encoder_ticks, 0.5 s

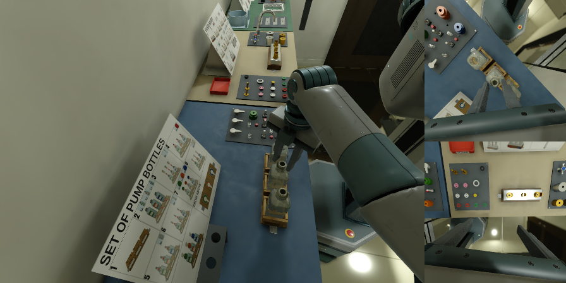R joints -17 127 20 125 -60 70 -139, 440 -381 277, 0 0 -100, 0 -100 0, 128. L joints 100 77 -95 137 -84 92 123, 398 374 166, 0 0 -100, -89 46 0, 36. Torso joints 700. Base. Camera 441 742 662, 28 -58 -77, -93 -36 -7
1857,3497,2271,3469,1364,2841,471,128,3191,2920,970,3604,1087,3096,3446,36,700,0,0,2048

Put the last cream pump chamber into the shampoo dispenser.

1857,3497,2271,3469,1364,2841,471,128,3191,3001,1003,3462,1091,3146,3178,36,700,0,0,2048
